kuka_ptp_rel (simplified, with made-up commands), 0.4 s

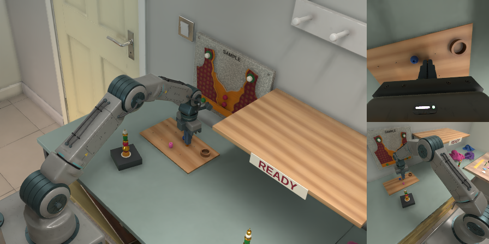R joints -4 54 1 70 -2 56 16, 700 54 893, 1 -1 -100, -17 -98 1, 1. Torso joints 534. Base. Camera -308 -917 2101, 56 55 -62, 73 -68 4

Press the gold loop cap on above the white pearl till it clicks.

PTP_REL {A1 0.54, A2 -2.85, A3 1.09, A4 0.34, A5 -0.86, A6 2.53, A7 -4.05}
GRIP(0.0)
